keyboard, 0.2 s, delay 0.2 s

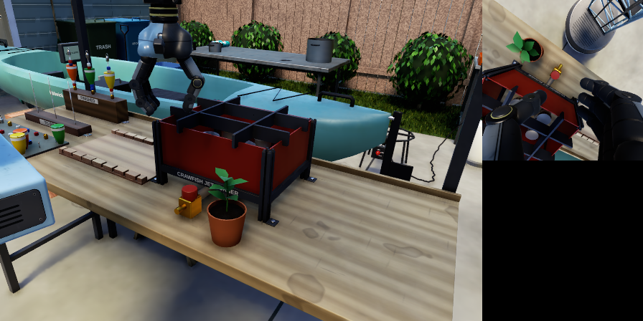R -160 222 784, 0 100 0, -100 0 0, 59, tips 0 -42 176, 30 40 178, 0 40 178, -30 40 178. Base. Camera 544, 1 42 91, 100 -3 0

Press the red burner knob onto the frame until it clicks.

-
